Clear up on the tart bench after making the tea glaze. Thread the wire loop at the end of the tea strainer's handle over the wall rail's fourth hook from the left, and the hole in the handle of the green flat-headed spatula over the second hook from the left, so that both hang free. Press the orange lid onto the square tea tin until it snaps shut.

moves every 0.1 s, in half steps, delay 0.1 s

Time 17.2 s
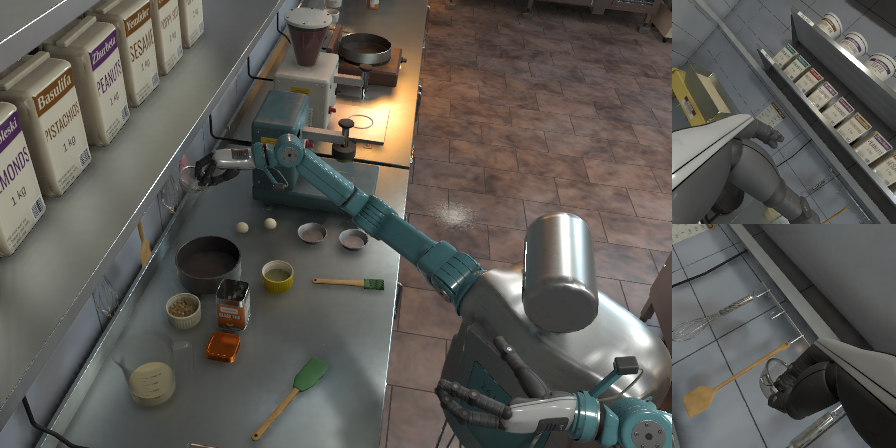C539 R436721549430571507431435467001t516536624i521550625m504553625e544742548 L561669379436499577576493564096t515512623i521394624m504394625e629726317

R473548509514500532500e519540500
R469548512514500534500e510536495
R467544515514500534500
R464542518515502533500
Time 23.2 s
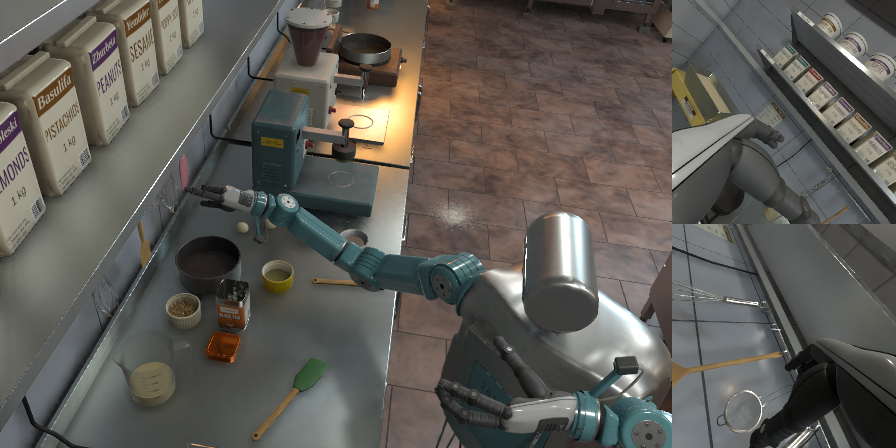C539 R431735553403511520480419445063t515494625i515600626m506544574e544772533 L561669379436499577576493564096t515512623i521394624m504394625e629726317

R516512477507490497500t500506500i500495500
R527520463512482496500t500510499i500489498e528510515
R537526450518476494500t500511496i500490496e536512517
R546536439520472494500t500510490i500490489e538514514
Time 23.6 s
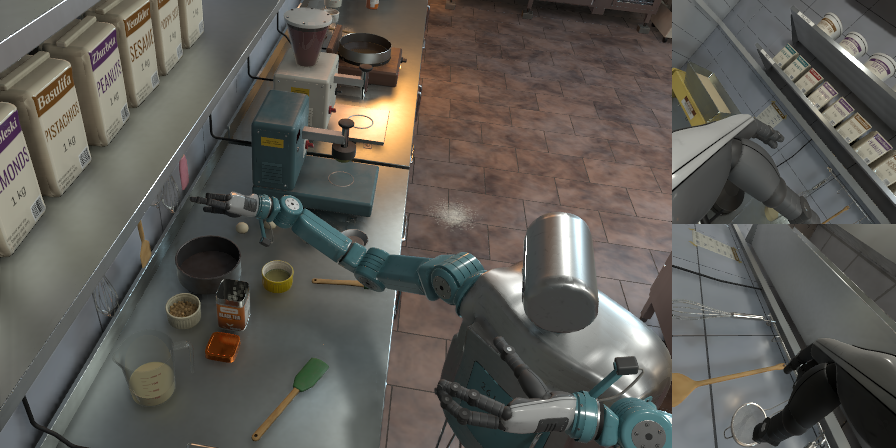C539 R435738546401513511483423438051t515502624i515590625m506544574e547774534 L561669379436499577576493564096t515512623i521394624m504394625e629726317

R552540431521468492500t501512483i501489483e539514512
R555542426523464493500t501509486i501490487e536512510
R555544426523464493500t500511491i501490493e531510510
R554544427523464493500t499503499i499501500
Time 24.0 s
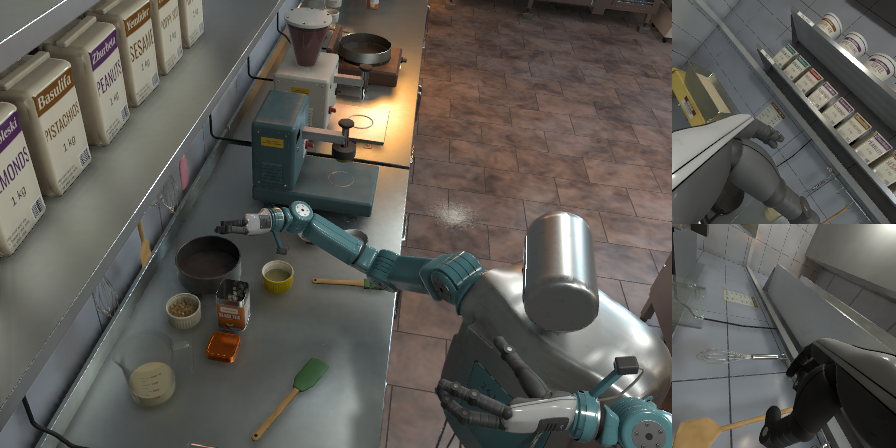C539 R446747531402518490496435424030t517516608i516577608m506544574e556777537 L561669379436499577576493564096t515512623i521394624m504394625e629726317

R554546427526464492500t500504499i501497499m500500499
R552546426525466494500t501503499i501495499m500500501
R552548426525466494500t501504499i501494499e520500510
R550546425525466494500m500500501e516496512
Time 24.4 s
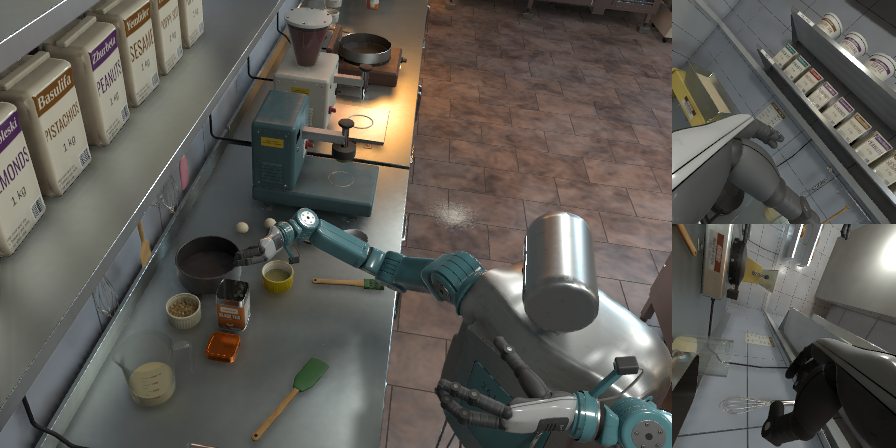C539 R458757514408526471513449415022t517521607i517571607m506544574e561779538 L561669379436499577576493564096t515512623i521394624m504394625e629726317

R550546425525466494500t500502500e513494510
R551546428524466496500e509494508
R551548428524466496500t500499500i500498500m500500499e505492508
R549548427526466495500t500502499i500496499m500500498e499490509
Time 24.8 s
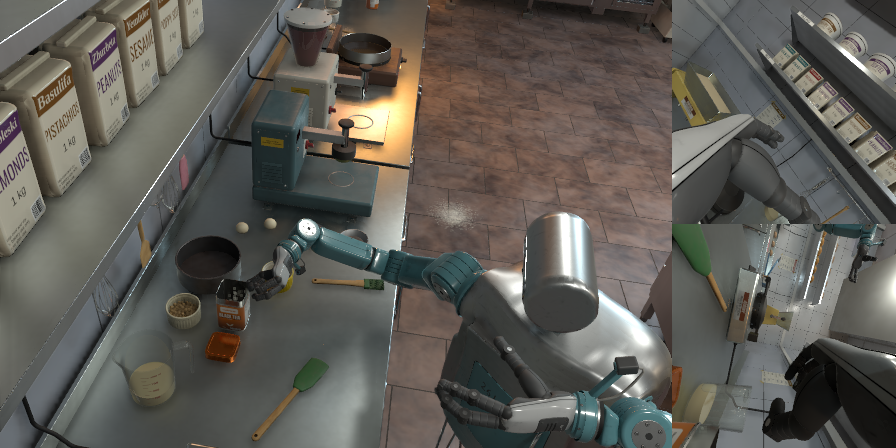C539 R469768498418536455533465412018t517524606i517570607m506544575e565778540 L561669379436499577576493564096t515512623i521394624m504394625e629725317

R549548427526466495500t500500499i500499500m500499500e494486510
R550546425526464495500t500501500i500502500m500500501e488482509
R550546425528464496500e481480507 L500500500
R549548427528464496500e474478508
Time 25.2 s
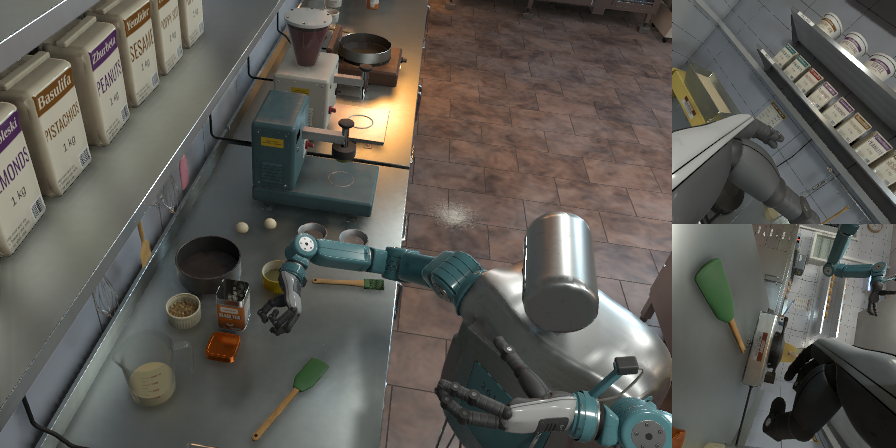C539 R480778481432549444553480418017t517524606i517569607m506543574e564775542 L561669379436499577576493564096t515512623i521394624m504394625e629725317

R548552429528464496500e466476505
R544556431528464496500e460474501
R542560434527466498500e455472496
R535564446523470497500
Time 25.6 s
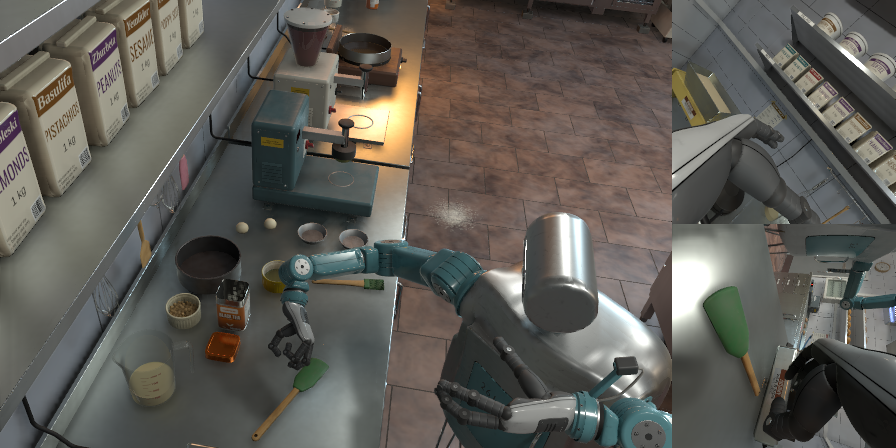C539 R491790466449562441573495432018t517525606i517570607m506544575e557770543 L561669379436499577576493564096t515512623i521394624m504394625e629726317

R524564461518476497500
R514554478514484497500
R506538490508490498500
R502520497
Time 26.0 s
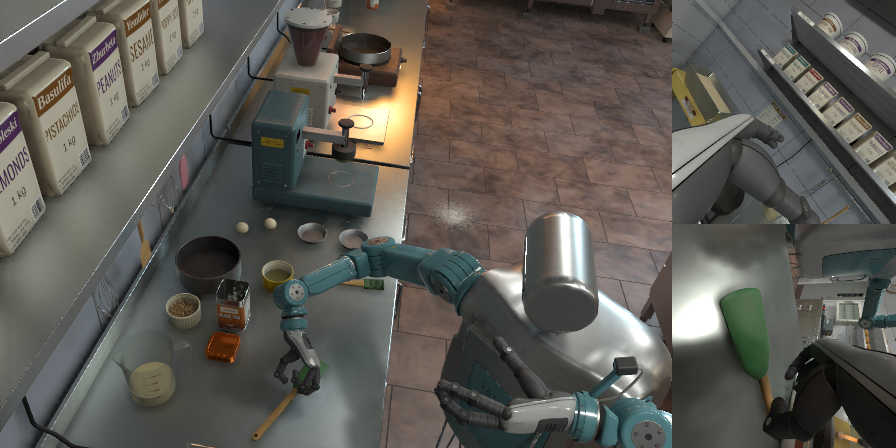C539 R496803459459571442583501444018t517525606i517570607m506544575e550768541 L561669379436499577576493564096t515512623i521394624m504394625e629726317

hold
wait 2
R502500501
R503504502501500498500
R505508503502500497500
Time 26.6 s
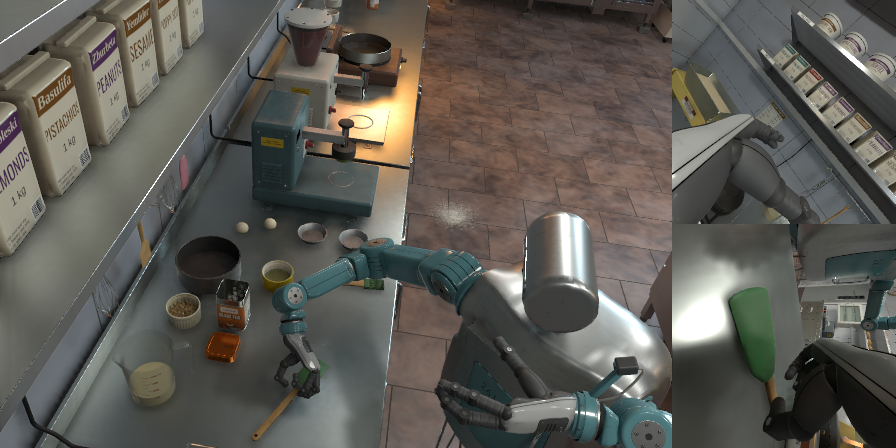C539 R496805459460571442583501445018t517525606i517570607m506544575e549768540 L561669379436499577576493564096t515512623i521394624m504394625e629726317

R503510502
R502510501
R500512500
R500512500
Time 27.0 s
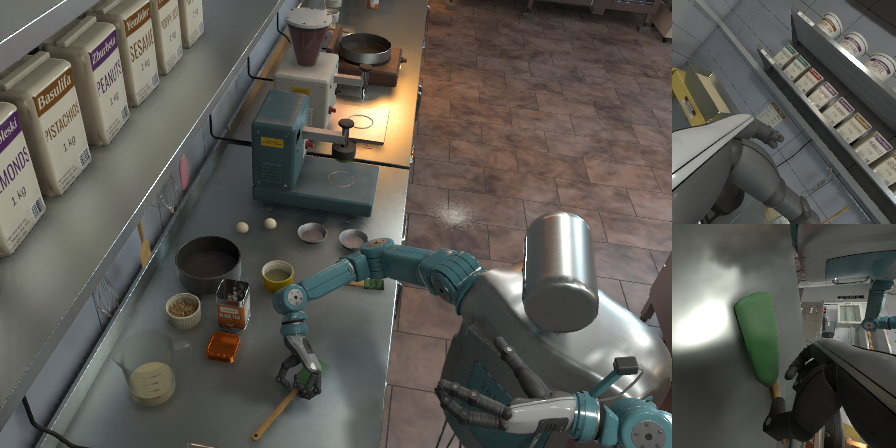C539 R497807459461572442583500445018t517525606i517570607m506544575e549769540 L561669379436499577576493564096t515512623i521394624m504394625e629726317

R500512500
R500512500
R500512500
R500512500
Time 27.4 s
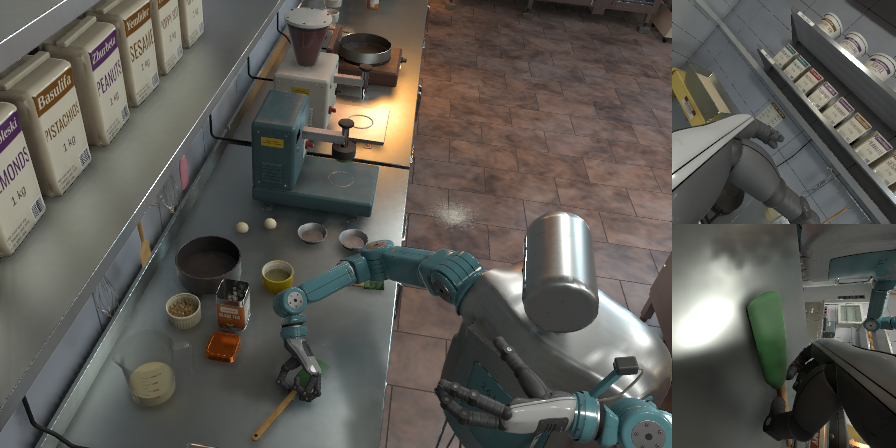C539 R497809459461572442583501445018t517525606i517570607m506544575e550770539 L561669379436499577576493564096t515512623i521394624m504394625e629726317

R500500500
Ri500499501
hold
hold
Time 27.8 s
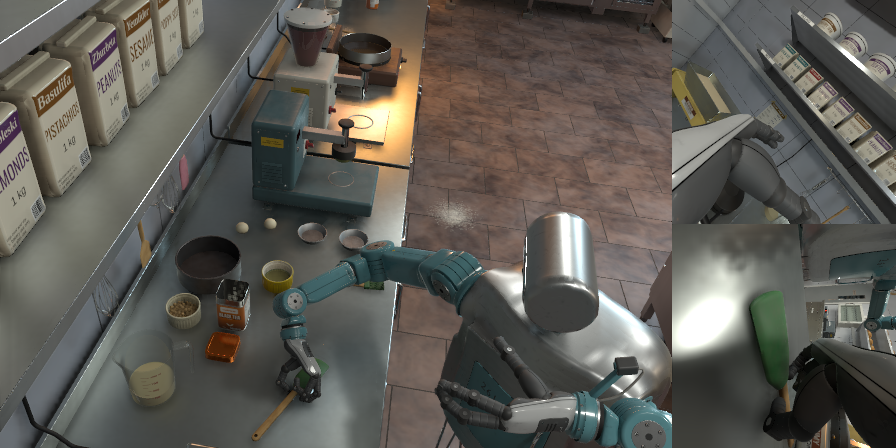C539 R497810459461572443583501445017t517525606i517570607m506544575e550770539 L561669379436499577576493564096t515512623i521394624m504394625e629726317

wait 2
Rt500502500i500498500
Rt501505500i501495500
hold
Ri501495500
R498502499i500495500
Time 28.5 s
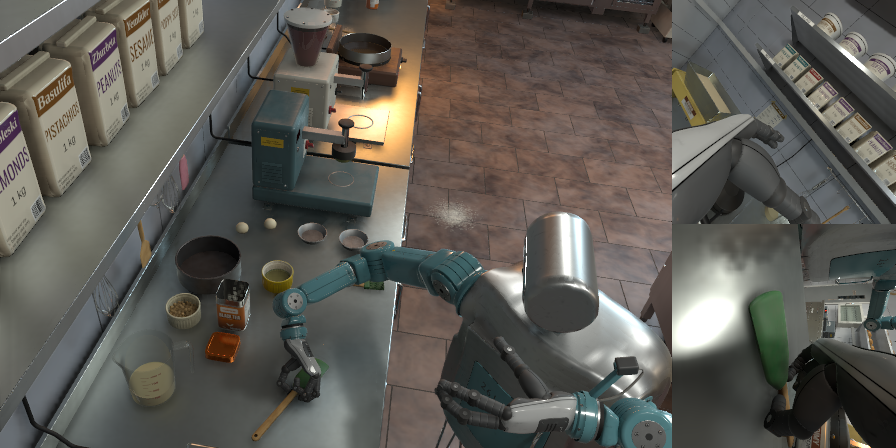C539 R497810459461572442583500445012t517528606i518566608m506544575e550770539 L561669379436499577576493564096t515512623i521394624m504394625e629726317

Rt500501500i500495500
R498504499t500502500i500495500
R498504499t500503500i500495500
R498506499t500504500i500495500
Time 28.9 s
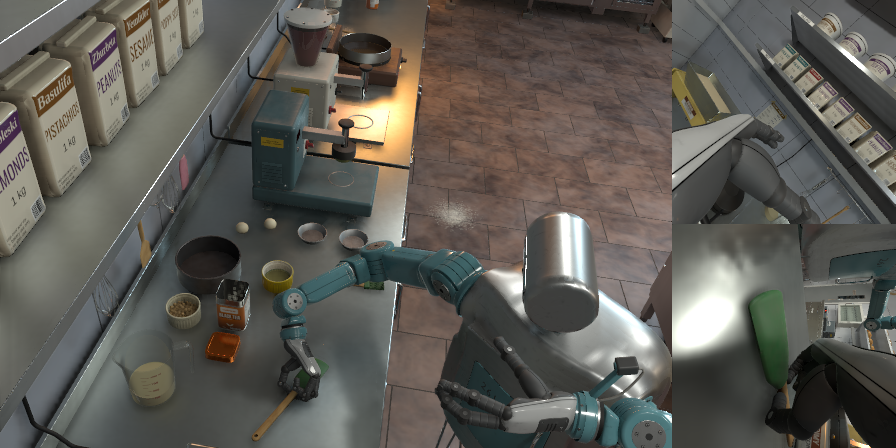C539 R497810459461572442583500445007t517530606i518561608m506544575e550770539 L561669379436499577576493564096t515512623i521394624m504394625e629726317

R498506499t501500500i500499500
Rt501503498i501497498m500500498
Rt501506497i501494497m500500497
Rt501507497i501493497m500500497
Rt501507497i502491496m500500497
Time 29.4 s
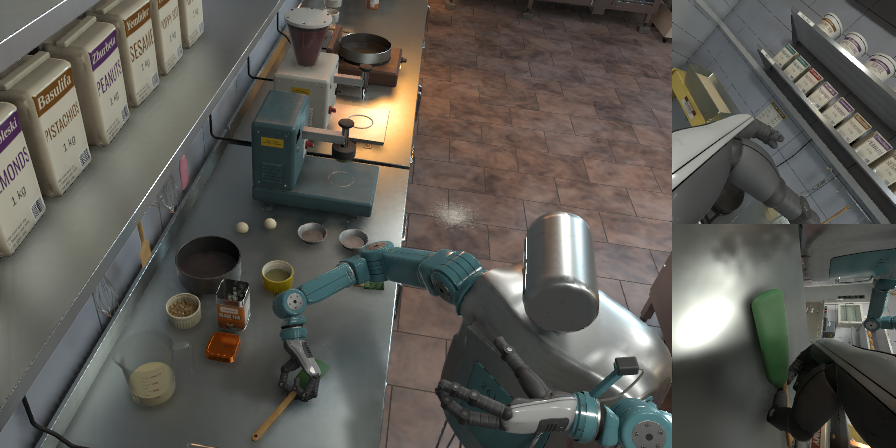C539 R496810458461572442583500445004t518533606i518560607m506544573e549770539 L561669379436499577576493564096t515512623i521394624m504394625e629726317

Rm500500497
Rm500500497
Ri501491496m500500497
R500500500
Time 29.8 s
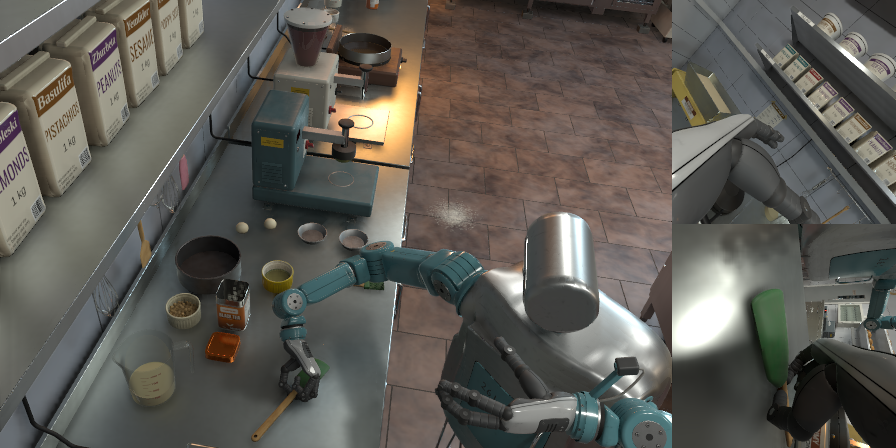C539 R496810458461572442583500445004t518533606i519560607m506544569e549770539 L561669379436499577576493564096t515512623i521394624m504394625e629726317

R500496500m500500497
R498488499
R500476500t500504498i501493497m500500497
R500466500t500502499i501496498
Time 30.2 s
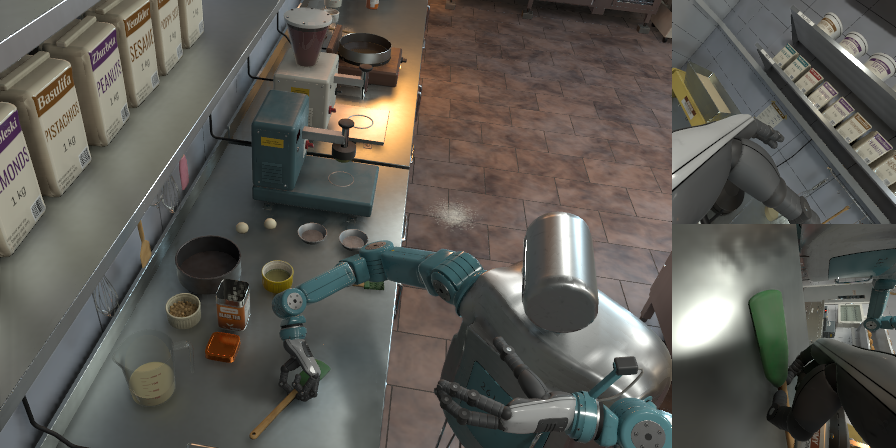C539 R496809458461572443583501445004t518533606i518559608m506544566e549770539 L561669379436499577576493564096t515512623i521394624m504394625e629726317

R500464500m500501498
R499466502
R500478500
hold
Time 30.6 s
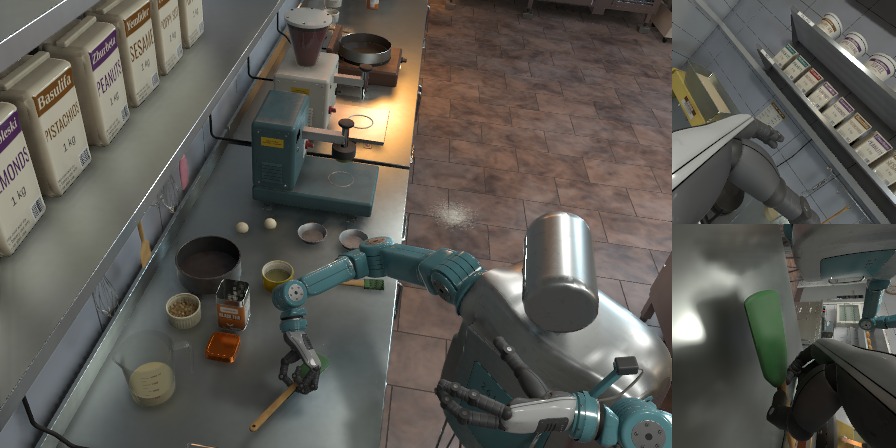C539 R496801459461572443583501445005t518533606i519559608m506545563e548767540 L561669379436499577576493564096t515512623i521394624m504394625e629726317

hold
hold
R496484500500504500500
R488468497499510502500
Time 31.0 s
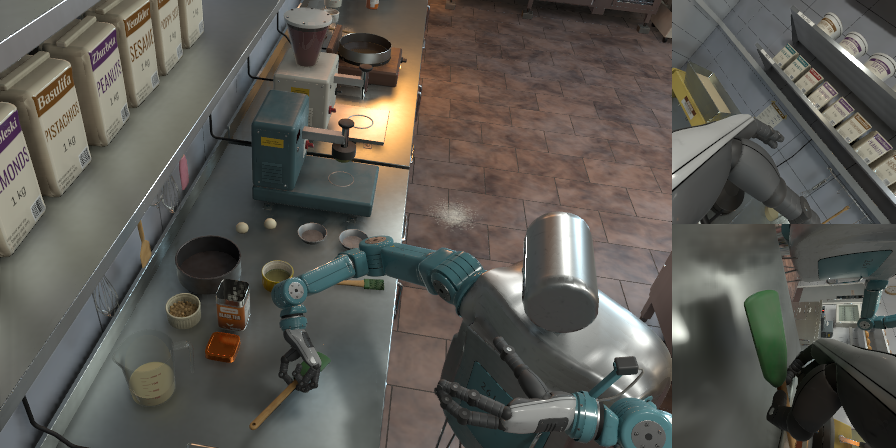C539 R496800458461572442583501445005t518533606i519559608m506545563e548767540 L561669379436499577576493564096t515512623i521394624m504394625e629726317

R468450495499518502500
R449438492501524503500e474468501
R432432489500526504500e463458496
R420432489500526504500
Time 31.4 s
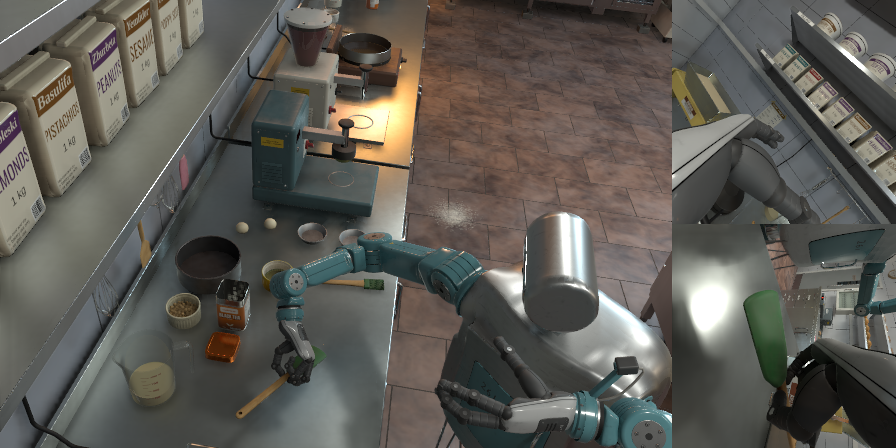C539 R490790458454571448576502435005t518533606i519559608m506545563e545763541 L561669379436499577576493564096t515512623i521394624m504394625e629726317

R416430491500528504500
R418428497499530506500t499503498i500495497
R423424503499532506500t500504498i501494497
R428420510500534504500t500505497i501493496
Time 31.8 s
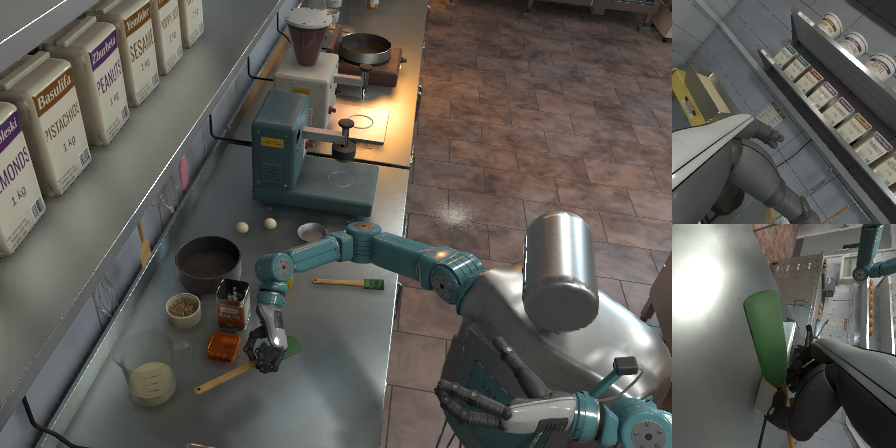C539 R472775456442570458561504421005t518533606i518559608m506545563e536753538 L561669379436499577576493564096t515512623i521394624m504394625e629726317

R436414517500534504500t500506497i502492496
R443410524499536506500t500507497
R452408532500536507500t500507496i501491495
R458408538501536505500i501491495
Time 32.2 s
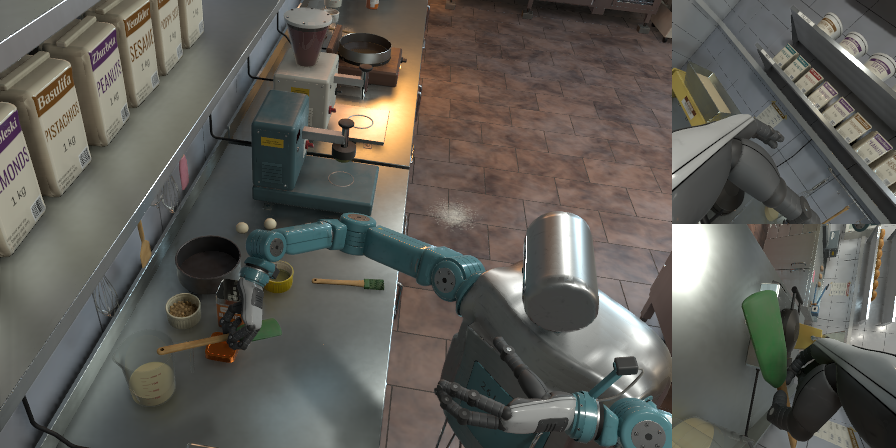C539 R458757461431567474539505408005t518533606i519559608m506545563e531744536 L561669379436499577576493564096t515512623i521394624m504394625e629726317

R462408543501536505500t500506497i501492496
R466410545501536505500t500507496
R470410550501536505500t500506497
R471410552501534505500t500505497i501493496
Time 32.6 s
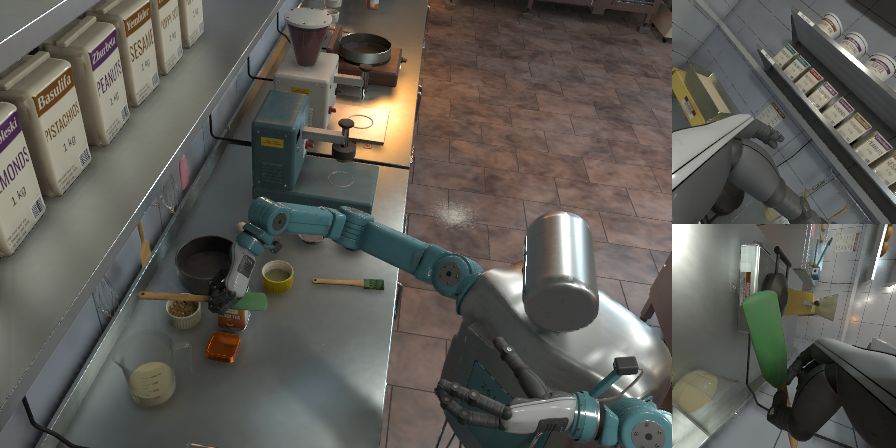C539 R449738470424565494513507401005t518533606i518559608m506545563e528739534 L561669379436499577576493564096t515512623i521394624m504394625e629726317

R468410553501534505500t500506497i502492496
R465412554502534504500t500505497i502493496
R461414553502534504500t500506497i502492496
R456418553501534505500t500507496i501491495
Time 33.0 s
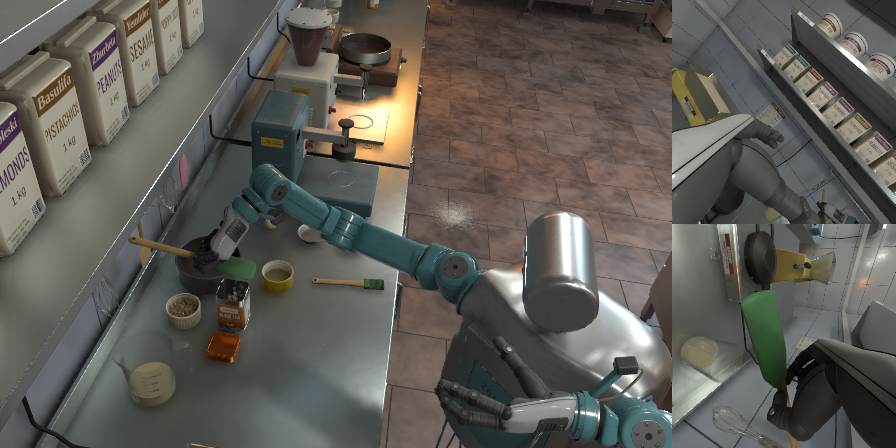C539 R442719483423562514488508401005t518533606i519559608m506545563e521734526 L561669379436499577576493564096t515512623i521394624m504394625e629726317

R448432548501532505500
R443448540501526505500
R449470525502518504500
R461488514502512504500
